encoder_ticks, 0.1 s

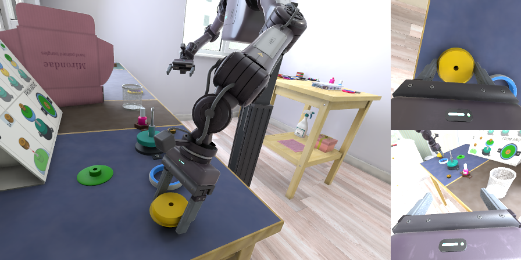R joints 1 66 -50 122 -14 13 -144, 338 -45 1023, 27 90 -34, 95 -31 -7, 110. L joints 15 57 -6 33 -49 -14 -124, 409 719 867, 31 17 -93, 47 -88 0, 79. Torso joints 886. Base. Camera 446 1011 1173, -20 -90 -40, -98 16 12
2064,2800,1480,3434,1889,2190,412,110,2220,2701,1979,2423,1494,1885,636,79,886,0,0,2048

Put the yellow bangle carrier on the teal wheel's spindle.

2063,2800,1480,3434,1889,2190,412,110,2209,2708,1985,2439,1487,1882,648,73,886,0,0,2048
